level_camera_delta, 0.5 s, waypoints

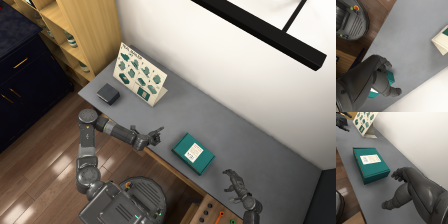R 441 1201 85, -26 96 9, 4 -9 100, 84, tips 15 -3 125, 21 96 125, 4 96 125, -12 97 122, -28 97 106. L 49 1200 385, 75 26 61, 20 -97 16, 49, tips 15 -3 124, 15 -91 125, 7 -44 74, -10 -40 66, -21 -39 59. Base. Camera 1374, 8 91 40, 100 -8 0

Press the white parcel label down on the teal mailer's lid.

done
